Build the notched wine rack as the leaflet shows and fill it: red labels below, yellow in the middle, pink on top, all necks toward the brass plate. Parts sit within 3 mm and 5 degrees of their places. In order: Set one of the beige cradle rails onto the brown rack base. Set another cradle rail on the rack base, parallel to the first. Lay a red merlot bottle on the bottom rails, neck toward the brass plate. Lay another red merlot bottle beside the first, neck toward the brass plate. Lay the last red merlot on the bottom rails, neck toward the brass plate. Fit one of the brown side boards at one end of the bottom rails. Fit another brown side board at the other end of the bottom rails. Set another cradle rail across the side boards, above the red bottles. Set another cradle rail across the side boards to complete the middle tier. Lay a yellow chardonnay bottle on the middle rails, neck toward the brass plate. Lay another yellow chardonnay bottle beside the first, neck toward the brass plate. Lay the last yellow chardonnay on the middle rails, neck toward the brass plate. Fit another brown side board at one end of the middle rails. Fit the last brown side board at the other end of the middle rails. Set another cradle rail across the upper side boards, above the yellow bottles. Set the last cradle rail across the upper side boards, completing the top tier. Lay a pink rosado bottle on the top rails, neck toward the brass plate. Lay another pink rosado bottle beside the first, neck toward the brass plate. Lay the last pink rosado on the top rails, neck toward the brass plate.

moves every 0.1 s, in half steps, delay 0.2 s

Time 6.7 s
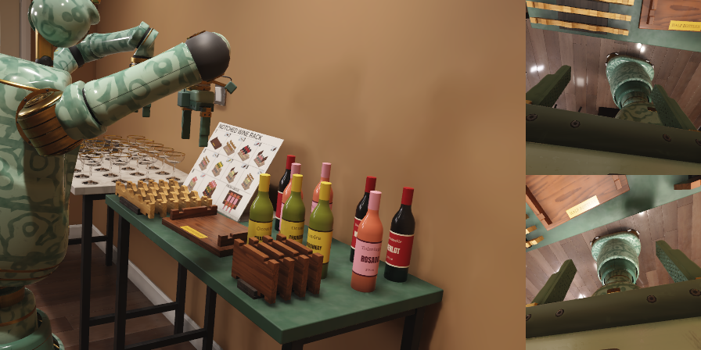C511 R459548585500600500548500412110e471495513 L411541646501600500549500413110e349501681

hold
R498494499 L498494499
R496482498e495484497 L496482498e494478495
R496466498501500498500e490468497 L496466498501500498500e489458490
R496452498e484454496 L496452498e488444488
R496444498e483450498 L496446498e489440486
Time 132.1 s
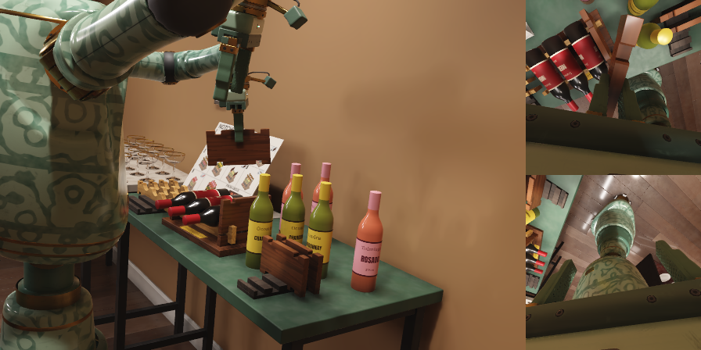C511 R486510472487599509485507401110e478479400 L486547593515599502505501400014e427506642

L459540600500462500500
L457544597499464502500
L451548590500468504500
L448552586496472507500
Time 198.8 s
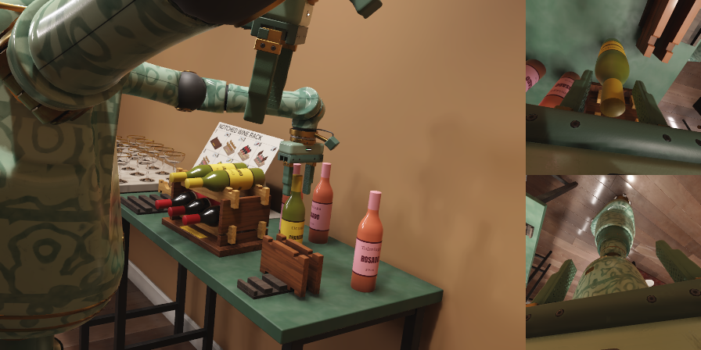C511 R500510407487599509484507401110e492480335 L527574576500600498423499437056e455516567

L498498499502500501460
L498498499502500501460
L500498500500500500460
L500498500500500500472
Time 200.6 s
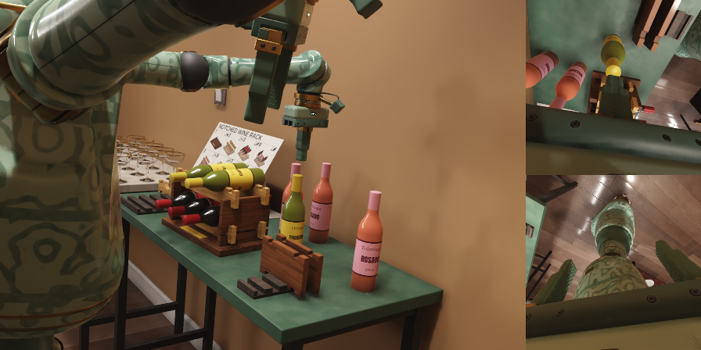C511 R500510407487599509484507401110e492480335 L528550576500600499423499437000e456504568

hold
L500506500500500500540
L500512500501500498540
L497520501501498498540
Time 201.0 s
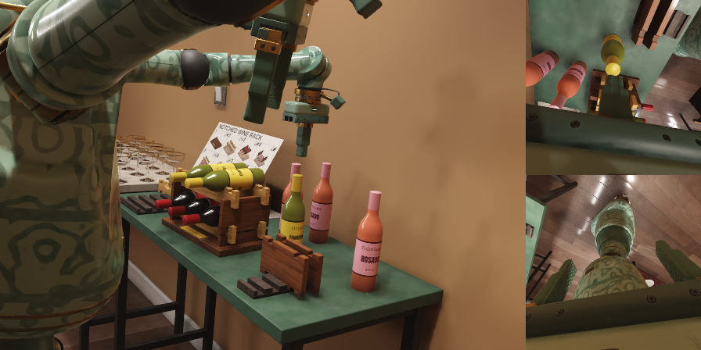C511 R500510407487599509484507401110e492480335 L528549576500600499423499437002e456503568

L497524501499498497523
L499522502
L500516500
L500508500
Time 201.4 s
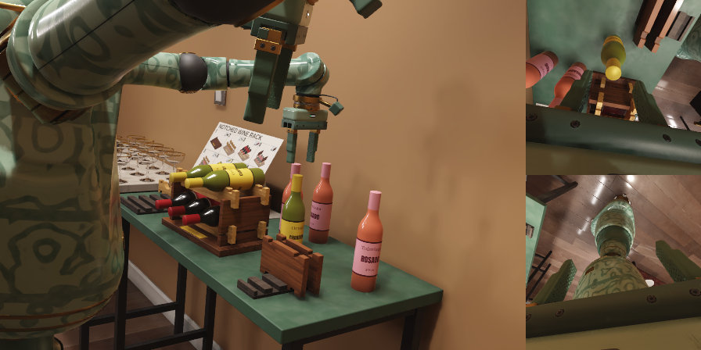C511 R500510407487599509484507401110e492480335 L527554576501600499423500436057e455506568

L498502499
hold
hold
L500508500
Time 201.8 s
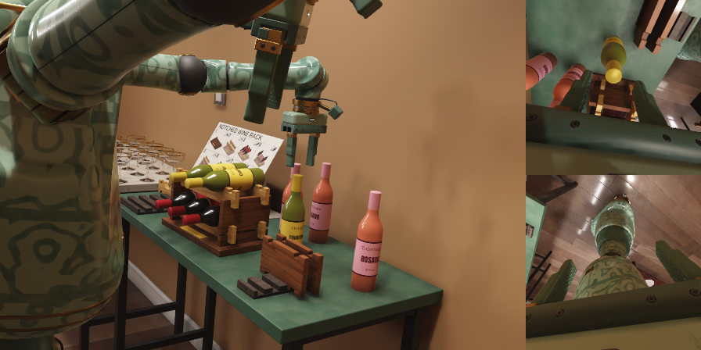C511 R500510407487599509484507401110e492480335 L527555576501600499423500436057e455507569

L498520499
L499540497
L499556497
L500564500
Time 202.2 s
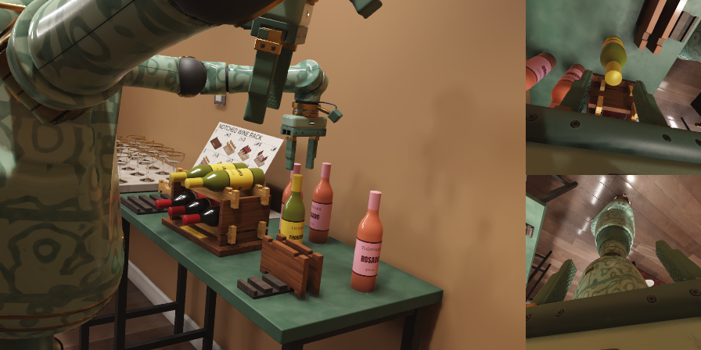C511 R500510407487599509484507401110e492480335 L527559576501600499423500436057e455509568

L500560500
L498546499
L498530499
hold
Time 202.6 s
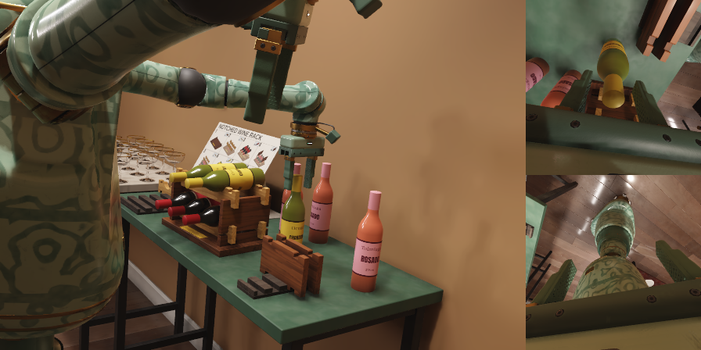C511 R500510407487599509484507401110e492480335 L528572576501600498423500436057e455515567

L498504499
L498500499500502500500
L500500500500502500460
L500498500500500500460
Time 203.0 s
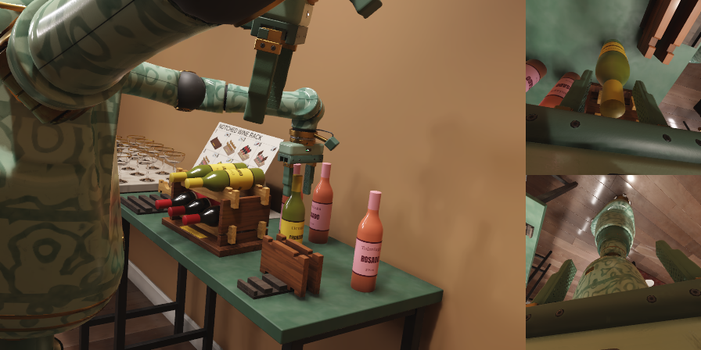C511 R500510407487599509484507401110e492480335 L527574576501600499423500436057e455516567

L500498500500500500460
L498498499500500500490
L498498499500500500490
L498498499500500500490
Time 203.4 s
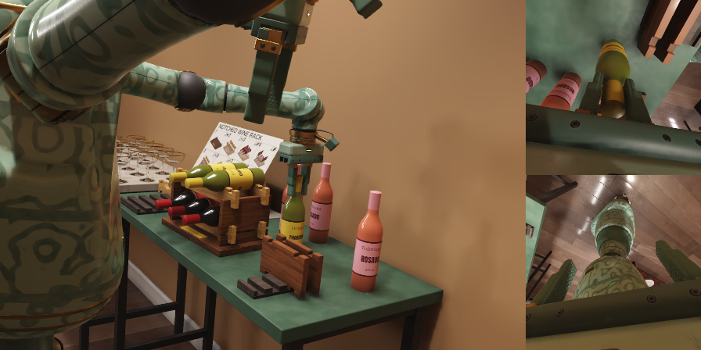C511 R500510407487599509484507401110e492480335 L528574576501600499423500437029e455516567

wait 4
L500484500
L500468500
L500438500
L500414500
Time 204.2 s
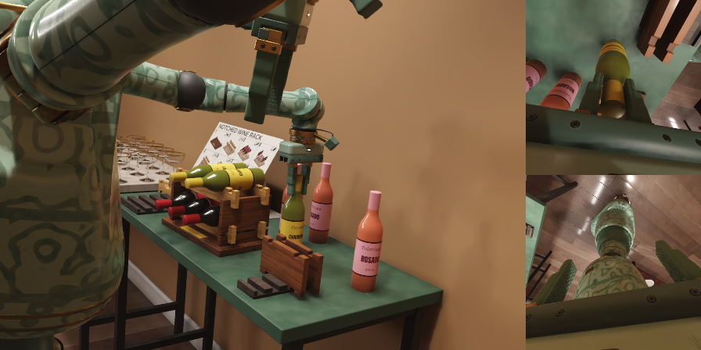C511 R500510407487599509484506401110e492480335 L528572576501600498423499437029e455515567

L500400500
L501406498
L501428498
L501450498
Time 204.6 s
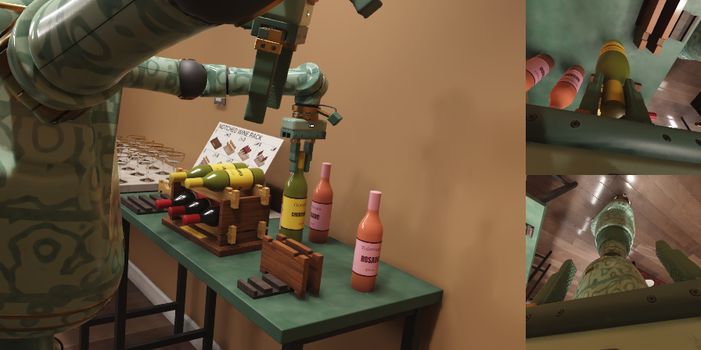C511 R500510407487599509484506401110e492480335 L527556576501600498423499437029e455509568

L500472500
hold
hold
hold
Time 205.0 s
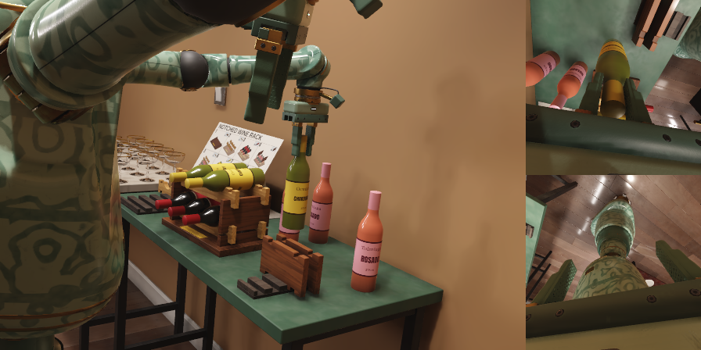C511 R500510407487599509484506401110e492480335 L528549576501600499423500437029e456504568

hold
hold
L497494496
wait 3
L498492499501500498500
L499492502504500496500
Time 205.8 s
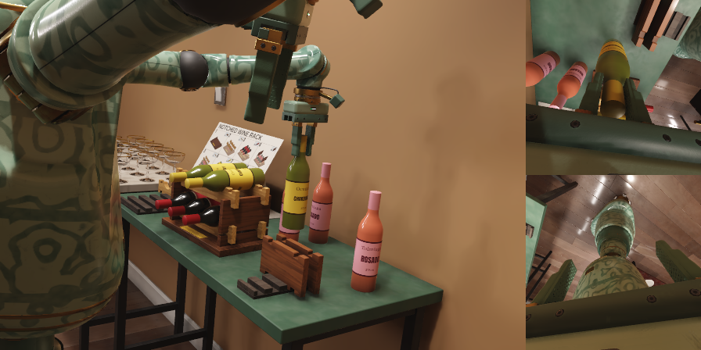C511 R500510407487599509484506401110e492480335 L527549576501600499423500437029e456504568

L497492505506500492500
L498492508510500489500
L496490512512500486500
L498488513516500481500
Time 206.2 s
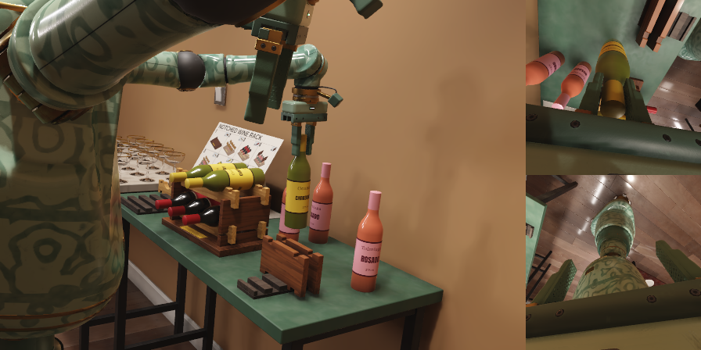C511 R500510407487599509484506401110e492480335 L528548577507600503423507437029e452505571

L496486516518502478500e454502529
L497484519520502474500e453506528
L496484521520502472500e451506527
L496484521523502471500
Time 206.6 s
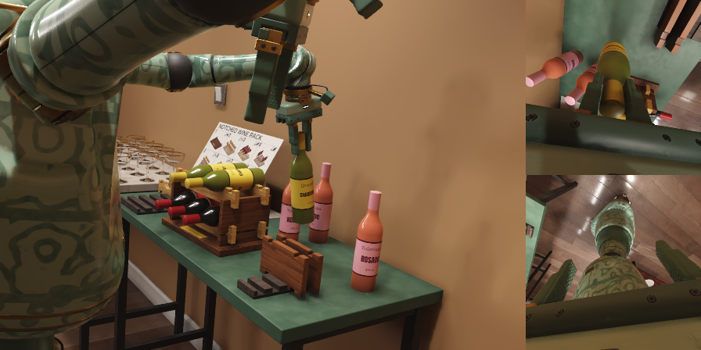C511 R500510407486599509484507401110e492480335 L528546581523596516425528440029e444506576

L496482521523502471500
L496482521523502471500
L496482521523502471500
L495482520524502470500
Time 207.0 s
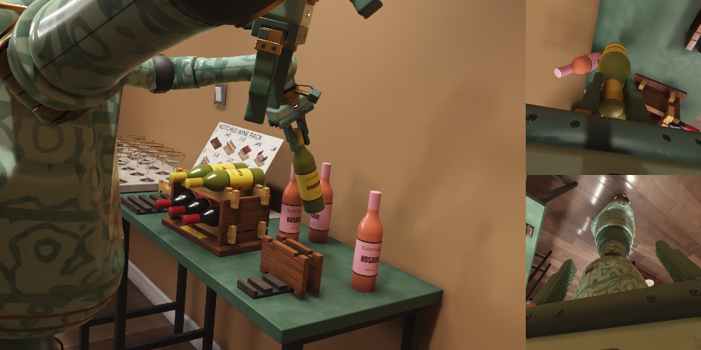C511 R500510407486599509484507401110e492480335 L527544585543585531433553447029e433508581

L496480518522500469500
L496480518522500469500
L495478520524502470500
L493478519524502470500
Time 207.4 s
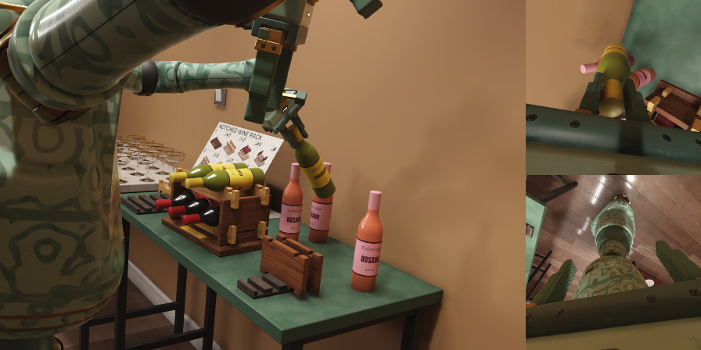C511 R500510407487599509484507401110e492480335 L527541589560568543447574457029e424511584

L487480518523500471500
L479482519521500470500
L466488519520498472500
L451492518520498474500
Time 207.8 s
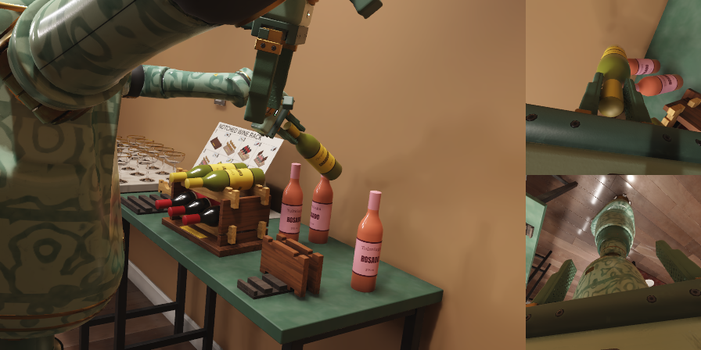C511 R500510407486599509484507401110e492480335 L525538594572546551464589470029e415513585

L434498516520496478500
L421502515517494479500
L408506515516492481500
L399510515515490483500
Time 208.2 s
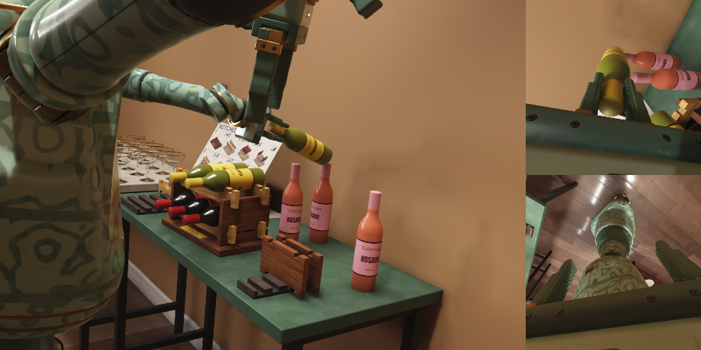C511 R500510407486599509484506401110e492480335 L512538597577528557480596480028e401512586

L394512516514490485500
L391514517514490485500
L388512518517490484500
L389514517517490484500
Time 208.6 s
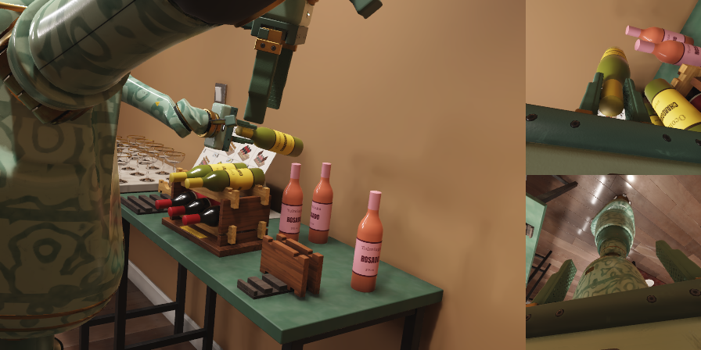C511 R500510407486599509484507401110e492480335 L491542600575515564491599487028e386505584

L393516518516492486500
L397520523512494488500
L403526530512496490500
L408532537512498490500
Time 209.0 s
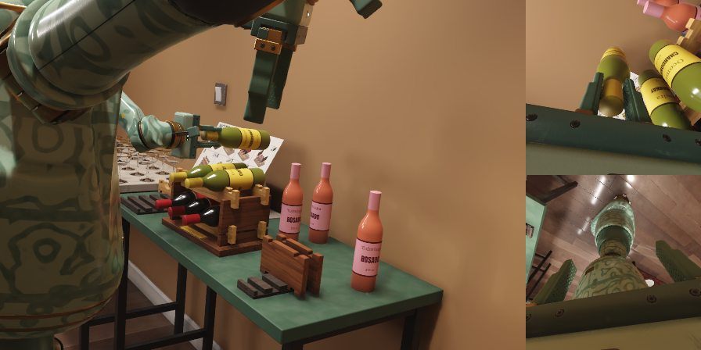C511 R500510407487599509484507401110e492480335 L469547604573503569500600495028e377497581

L417538541511502492500
L429542543507504495500
L444544541506504496500
L455540538505504498500
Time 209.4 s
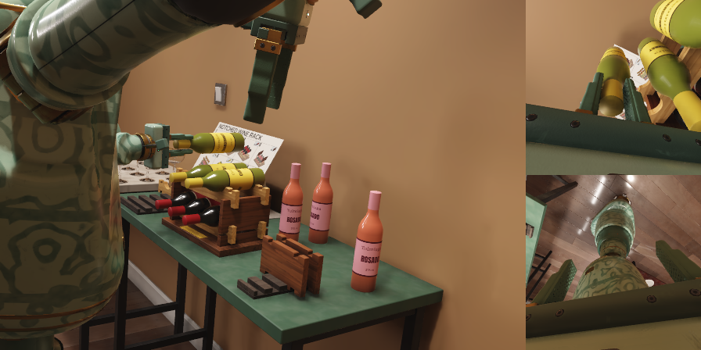C511 R500510407487599509484507401110e492480335 L452555612574498567505600498028e375494580

L468534529504506497500
L478526522504504497500
L488518512
L493508505
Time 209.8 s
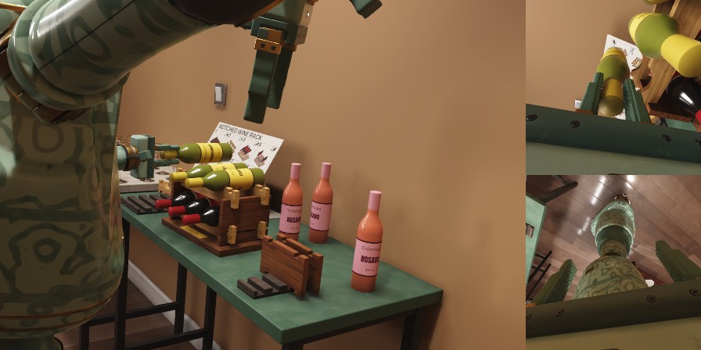C511 R500510407487599509484507401110e492480335 L445564618577498564504600498028e376498581

L497500501
hold
L500494500505502494500
hold
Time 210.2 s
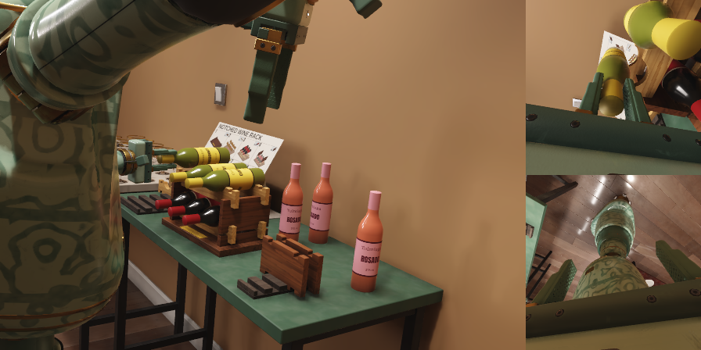C511 R500510407487599509484506401110e492480335 L444566619576498564504600498028e377499581

L501494498507500495500
hold
hold
hold
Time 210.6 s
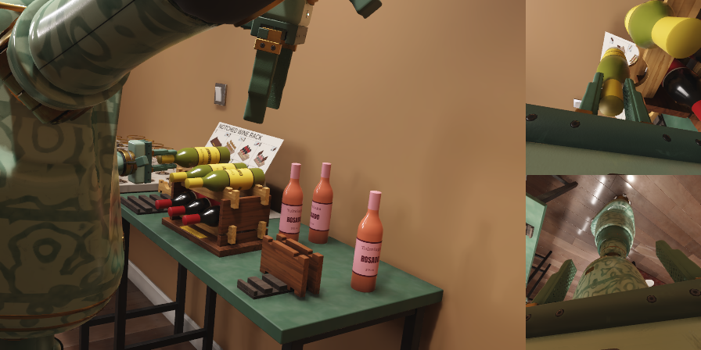C511 R500510407487599509484506401110e492480335 L444566619577496564505600500028e377500581

hold
L500492500
hold
L500492500505500494500
hold
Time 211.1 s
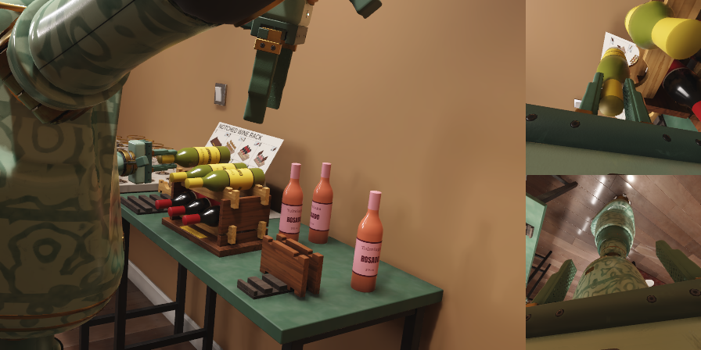C511 R500510407487599509484506401110e492480335 L444566619577496564505600500028e377500581

hold
L501496498504502497500
L501496498504504497500
L501500498504506497500
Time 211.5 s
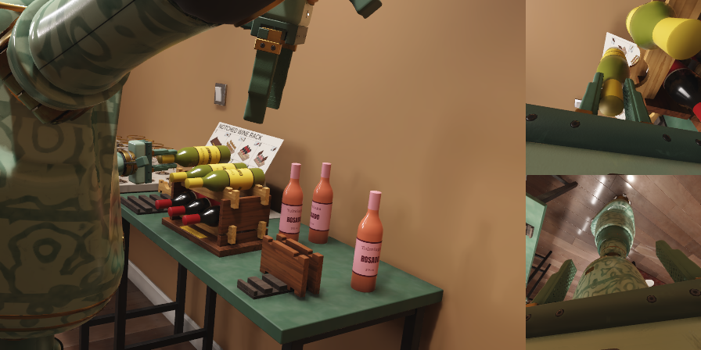C511 R500510407487599509484506401110e492480335 L444566619577496564506600500028e377500581

L501504498504508497500
L502508496504510497500
L501508498504510497500
L501510498
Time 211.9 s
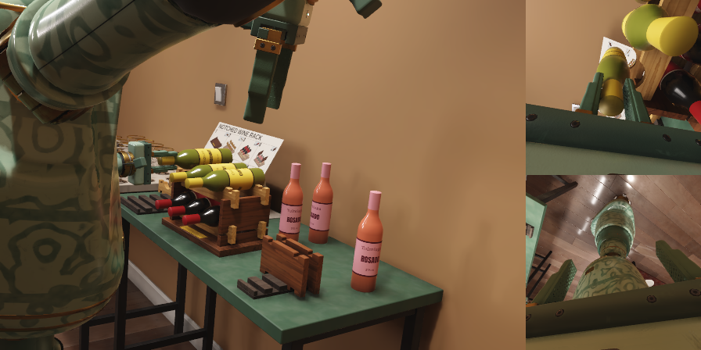C511 R500510407487599509484506401110e492480335 L445567619580497559505600499028e378500581

L501510498504502496500
L501510498
L498510499
L498510499
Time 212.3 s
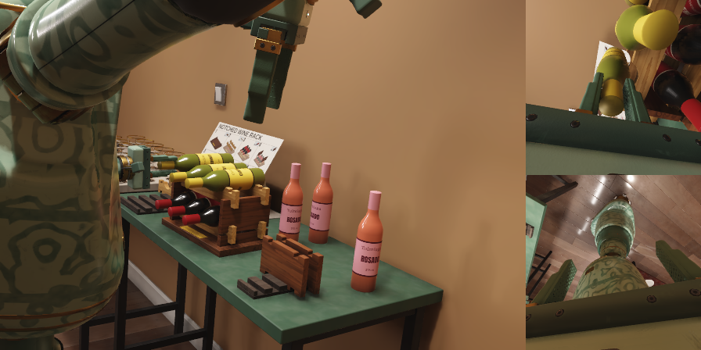C511 R500510407487599509484506401110e492480335 L445571619583497556505600499028e379503582

L501510498
L501506498
L501502498
L501498498502502496500
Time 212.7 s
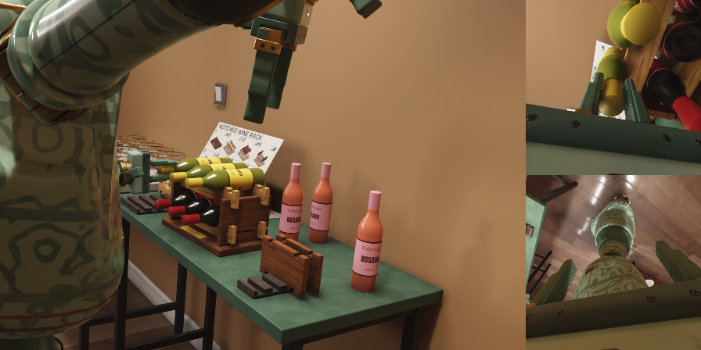C511 R500510407487599509484506401110e492480335 L445574619582496556505600499028e380506582

hold
hold
hold
L498498499499500502530
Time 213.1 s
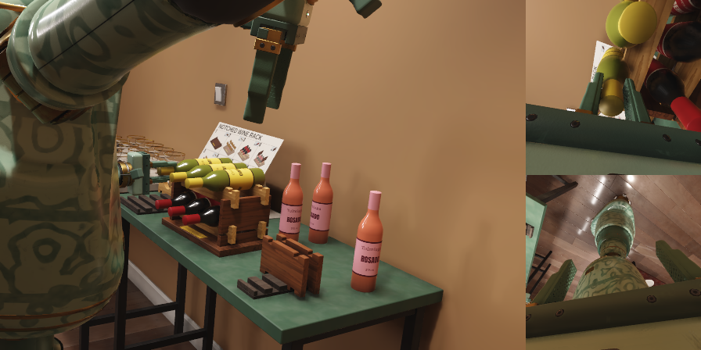C511 R500510407487599509484506401110e492480335 L445574619583496556506600499028e380507582

hold
hold
L501502498
hold
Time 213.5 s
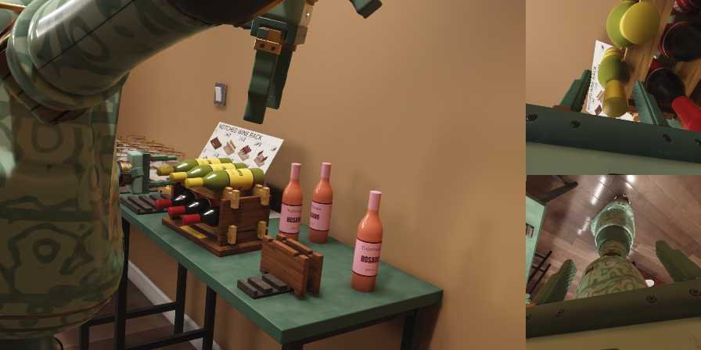C511 R500510407487599509484507401110e492480335 L445574619583497556505600499058e380506582

hold
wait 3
L500502500
hold
hold
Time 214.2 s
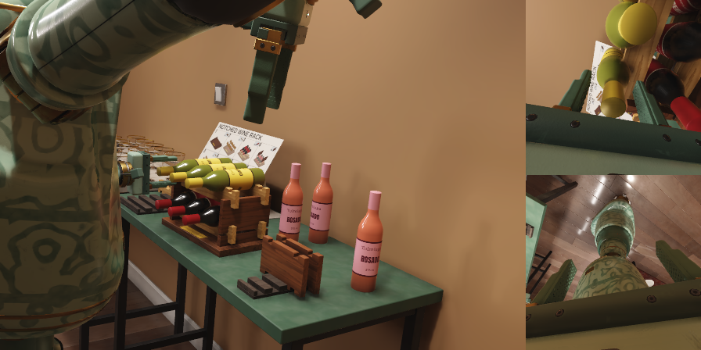C511 R500510407487599509484507401110e492480335 L445574619583497556505600499058e380507582

hold
L491500496
L483500489
L468500480
L456500467
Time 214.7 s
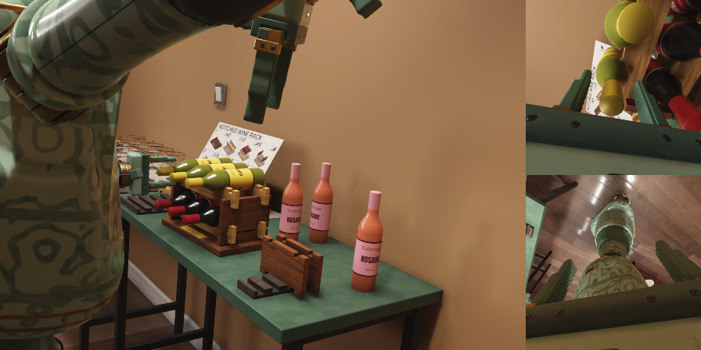C511 R500510407487599509484507401110e492480335 L443575618583497556505600499058e380506582

L455500451501500498500
L464500438502498496500
L485500423504496497500
L507500414503494499500
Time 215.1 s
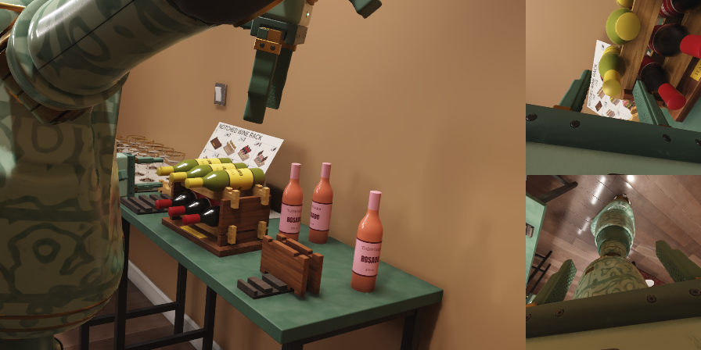C511 R500510407487599509484507401110e492480335 L435575609582496557506600499058e379506582

L534504410498492504500
L552510409496492509471
L565520414488492514500
L571526419484494519500
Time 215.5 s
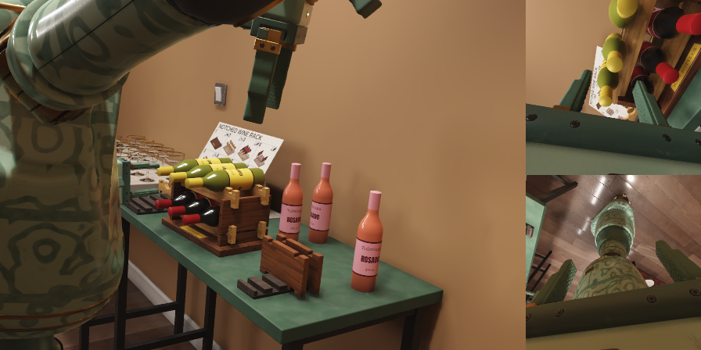C511 R500510407487599509484506401110e492480335 L440576590579499561502600499047e381510582

L577530422480494523500e538540503
L578532423477492524500
L580534424474492525500
L578536423474494525500
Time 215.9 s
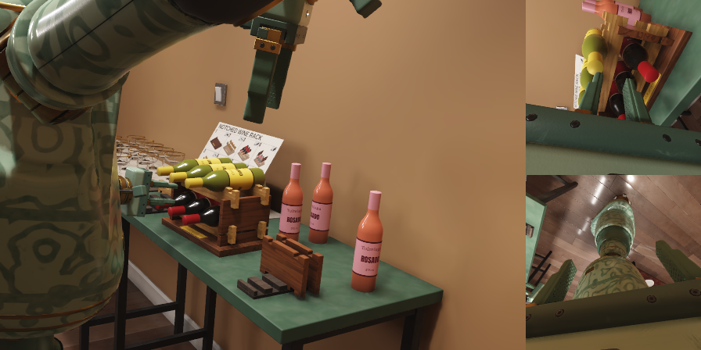C511 R500510407487599509484506401110e492480335 L456582574574519564488598485029e389520582

L578532423475494523500
L576532424472492524500
L576530428472494524500e580554479
L573528434472496524500e580542477
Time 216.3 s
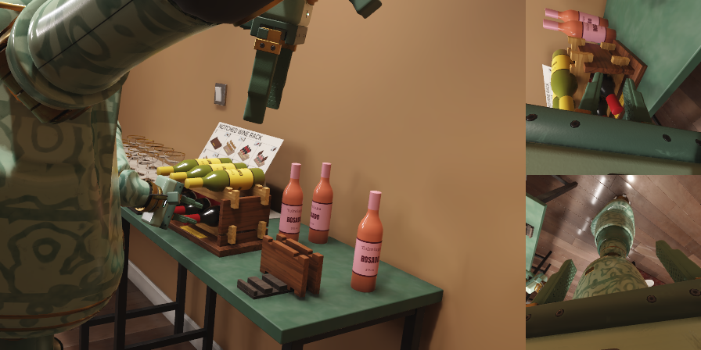C511 R500510407487599509484506401110e492480335 L472589558565544562472590466029e402533580

L570520448474500525500e571522482
L564512460473502527500e561502490
L560504474472506529500
L557498484472508529500
